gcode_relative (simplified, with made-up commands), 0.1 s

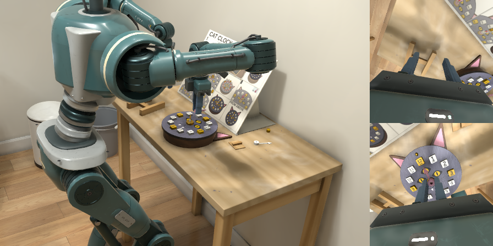R 354 -53 884, 1 0 -100, -23 -97 0, 17. L 367 215 878, -1 0 -100, 42 -91 0, 60. Base. Camera -382 -1105 1519, 48 74 -47, 85 -53 4

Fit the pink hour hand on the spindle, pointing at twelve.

T1 G91 G1 X-0.8 Y0.7 Z0.5 A-0.2 B-0.1 C0.2 S9.0
